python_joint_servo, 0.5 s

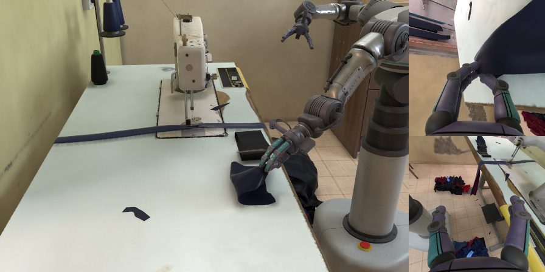R joints 123 101 59 129 -46 -48 17, 269 -194 896, 34 83 -44, 93 -24 26, 83, tips 0 -50 96, 8 49 97, -8 49 97. L joints 108 32 -11 55 -5 14 17, 505 500 820, 76 48 -44, -25 -40 -88, 0, tips 0 4 97, 8 -2 98, -8 -2 98. Torso joints 198. Camera 668 1215 1232, -5 -90 -43, -100 6 -1
right.servo_j([2.148, 1.769, 1.022, 2.260, -0.802, -0.837, 0.302])
right.gripper.move(0.083)
right.move_thumb(0.000, -0.050, 0.096)
right.move_index(0.008, 0.049, 0.097)
right.move_middle(-0.008, 0.049, 0.097)
left.servo_j([1.882, 0.552, -0.184, 0.958, -0.085, 0.243, 0.301])
left.gripper.move(0.000)
left.move_thumb(0.000, 0.004, 0.097)
left.move_index(0.008, -0.002, 0.098)
left.move_middle(-0.008, -0.002, 0.098)
torso.move(0.198)

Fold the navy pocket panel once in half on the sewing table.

left.servo_j([1.827, 0.427, -0.361, 0.959, 0.109, 0.277, 0.285])
left.move_thumb(0.000, -0.002, 0.095)
left.move_index(0.008, 0.003, 0.095)
left.move_middle(-0.008, 0.005, 0.096)
